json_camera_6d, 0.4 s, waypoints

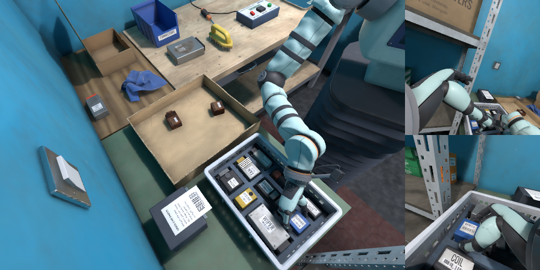R 251 230 534, 40 83 39, -82 52 -26, 30, tips 13 10 104, 12 67 105, 5 38 53. L 416 110 274, -66 -30 68, 72 -51 47, 81, tips 13 10 103, 18 -89 104, 3 -89 105. Base. Camera 1525, -7 -53 -84
{"right": {"position": [0.251, 0.230, 0.534], "rotation": [0.421, 0.215, -0.881, -0.815, 0.516, -0.263], "gripper": 0.030, "thumb": [0.013, 0.010, 0.104], "index": [0.012, 0.067, 0.105], "middle": [0.005, 0.038, 0.053]}, "left": {"position": [0.416, 0.110, 0.274], "rotation": [-0.202, -0.807, -0.555, 0.720, -0.507, 0.474], "gripper": 0.081, "thumb": [0.013, 0.010, 0.103], "index": [0.018, -0.089, 0.104], "middle": [0.003, -0.089, 0.105]}, "base": [0.000, 0.000, 0.000]}

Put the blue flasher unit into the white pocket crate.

{"right": {"position": [0.251, 0.229, 0.533], "rotation": [0.421, 0.215, -0.881, -0.815, 0.516, -0.264], "gripper": 0.035, "thumb": [0.012, 0.006, 0.104], "index": [0.012, 0.069, 0.105], "middle": [0.005, 0.038, 0.053]}, "left": {"position": [0.416, 0.110, 0.274], "rotation": [-0.204, -0.806, -0.556, 0.720, -0.508, 0.473], "gripper": 0.081, "thumb": [0.013, 0.010, 0.103], "index": [0.018, -0.089, 0.104], "middle": [0.003, -0.089, 0.105]}, "base": [0.000, 0.000, 0.000]}
